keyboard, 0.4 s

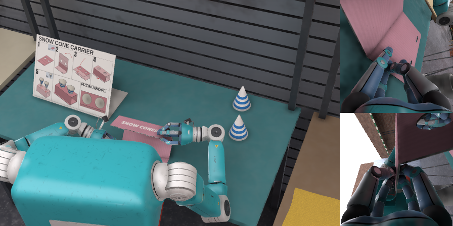R -127 1364 1192, -100 -6 4, -7 55 -83, 0, tips 0 -7 122, 7 0 122, 0 7 122, -8 0 123. L -314 1504 1240, 85 42 -30, 40 -91 -15, 0, tips 0 -16 113, 18 0 131, 0 -19 130, -18 0 131. Base. Camera 1536, -5 72 69, 100 7 0

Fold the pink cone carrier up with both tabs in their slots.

R> a13 f33 s35 i27 l10 thumb 0 -1 1 ring 1 0 -1
